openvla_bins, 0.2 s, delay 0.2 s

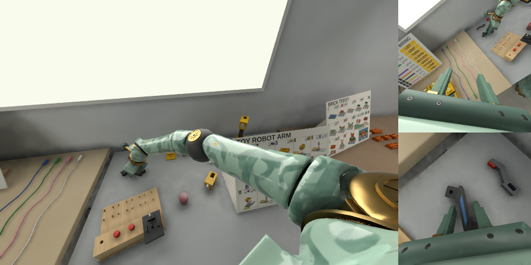R -328 194 662, -47 61 64, 28 -58 76, 37. L -564 132 90, 0 13 99, 77 63 -8, 54. Base. Head -34 39. Camera 580, 0 -78 -62

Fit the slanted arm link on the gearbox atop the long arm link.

128 128 128 128 128 128 86 128 128 128 128 128 128 124 128 128 128 128 128
